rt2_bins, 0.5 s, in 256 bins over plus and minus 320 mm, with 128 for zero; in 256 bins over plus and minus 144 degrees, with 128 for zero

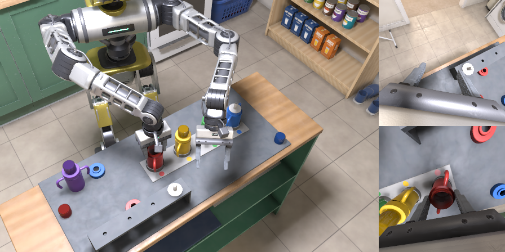R 520 13 105, 0 0 -100, 16 -99 0, 59. L 688 154 203, 54 -21 -82, -36 -93 0, 76. Base. Camera 1234 -151 1185, -57 23 -79, 33 94 4

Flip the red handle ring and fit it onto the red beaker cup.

0 128 128 127 128 128 128 87 128 128 128 128 128 128 78 128 128 128
